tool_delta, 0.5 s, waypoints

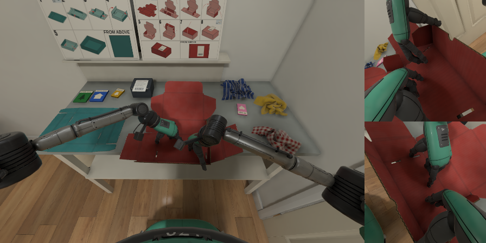R 59 517 267, 12 95 -28, -38 31 88, 96, tips 16 -14 122, 21 103 125, 4 107 125, -13 107 121, -29 105 102. L -56 549 354, 0 100 1, -100 0 3, 72, tips 15 13 122, 16 -105 124, 6 -44 75, -10 -41 66, -21 -39 59. Base. Head 0 45. Camera 1361, 0 75 66, 100 0 0

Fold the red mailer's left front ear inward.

R493520504504500500500t499506502i500503499m500499500r500500500l500500500 L502503514498501501485t498494501i502514504m500501500r500500500l500501500 B500500500
